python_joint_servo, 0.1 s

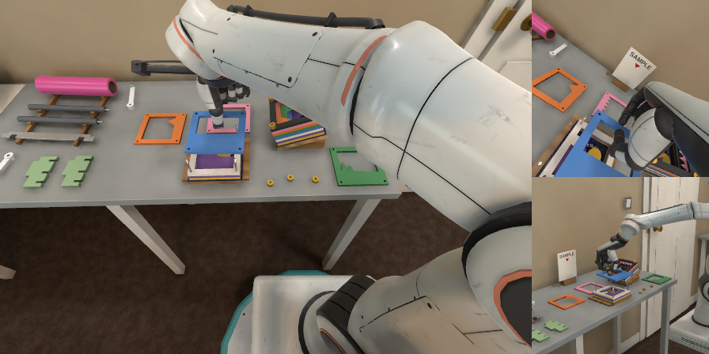R joints -37 -9 113 -42 55 36, 507 269 899, 1 2 -100, 100 2 1, 1, tips 25 51 154, 26 82 156, 9 64 89, -14 60 80, -31 60 72. Torso joints 273. Base. Head 0 54. Camera 13 157 1329, 58 0 -81, 0 -100 0
arm.servo_j([-0.650, -0.153, 1.964, -0.740, 0.965, 0.621])
arm.gripper.move(0.001)
arm.move_thumb(0.025, 0.051, 0.154)
arm.move_index(0.026, 0.082, 0.156)
arm.move_middle(0.009, 0.064, 0.089)
arm.move_ring(-0.014, 0.060, 0.080)
arm.move_little(-0.031, 0.060, 0.072)
torso.move(0.273)
base.move(0.000, 0.000, 0.000)
head.move(-0.001, 0.949)

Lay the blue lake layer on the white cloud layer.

arm.servo_j([-0.646, -0.146, 1.986, -0.729, 0.924, 0.634])
arm.gripper.move(0.000)
arm.move_thumb(0.026, 0.061, 0.150)
arm.move_index(0.027, 0.072, 0.151)
arm.move_middle(0.009, 0.063, 0.090)
arm.move_ring(-0.015, 0.061, 0.079)
arm.move_little(-0.031, 0.060, 0.073)
